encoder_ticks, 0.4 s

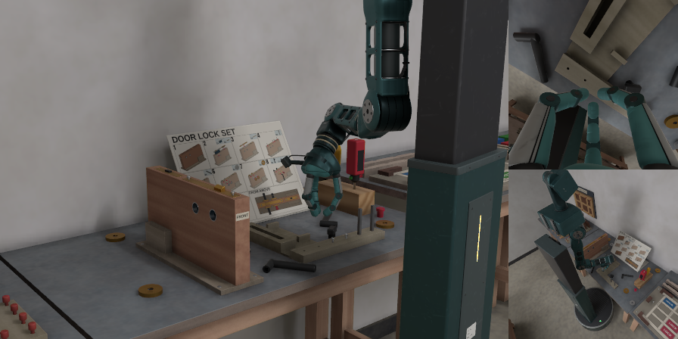R joints 32 -13 99 38 -108 67, 255 -28 110, -4 7 -100, -6 -100 -7, 17, tips 0 -17 152, 14 8 152, -14 8 152. Torso joints 837. Base. Camera -689 1244 592, 66 -72 -23, -74 -68 0
2415,1896,3171,2484,823,2809,17,0,-17,152,14,8,152,-14,8,152,837,0,0,2048

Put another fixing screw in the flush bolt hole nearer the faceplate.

2523,1864,3130,2430,894,2699,17,0,-16,152,15,8,152,-15,8,152,837,0,0,2048
